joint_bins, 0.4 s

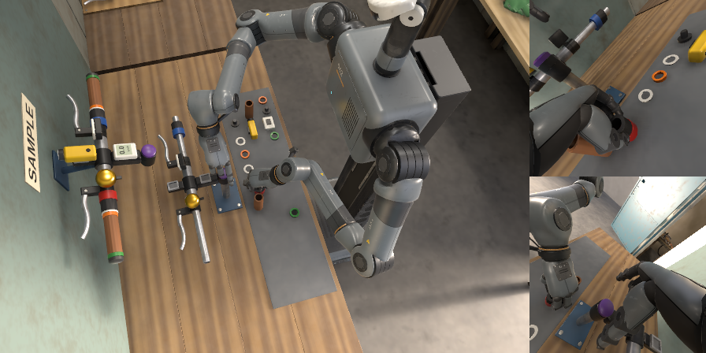R joints 45 45 -47 116 81 -69 -25, 477 1 1092, 0 1 -100, -3 100 1, 71, tips 16 -13 122, 29 105 124, 6 44 75, -13 40 66. L joints 13 40 -76 119 -13 -65 68, 358 9 898, 0 0 -100, -93 36 0, 30, tips 17 -23 123, 26 -70 124, 6 -69 124, -13 -40 65. Torso joints 819. Base. Camera 521 539 2210, -13 -39 -91, -97 25 3

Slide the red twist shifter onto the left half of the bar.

124 132 131 129 137 127 116 130 128 143 126 127 119 129 128 128 128 128 128 128 128 128 129 131 129 125 127 38 128 127 128 128 130 128 128 130 127 128 128 126 128 128 128 128
